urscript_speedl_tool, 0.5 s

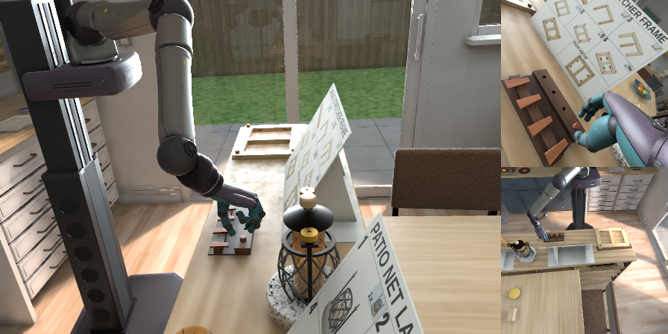R -58 495 751, 1 100 0, 94 0 35, 26, tips 15 26 125, 24 67 125, 6 67 125, -10 40 66, -21 39 59. Base. Camera 552, -3 42 91, 100 7 0

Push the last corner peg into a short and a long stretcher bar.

speedl(in_tool([0.000, 0.003, 0.021, 0.02, 0.01, 0.00]), a=5)
rq_move(187)
set_thumb([0.000, 0.000, 0.000])
set_index([0.000, 0.000, 0.000])
set_middle([0.000, 0.000, 0.000])
set_ring([0.000, 0.000, 0.000])
set_little([0.000, 0.000, 0.000])
set_base([0.000, 0.000, 0.000])
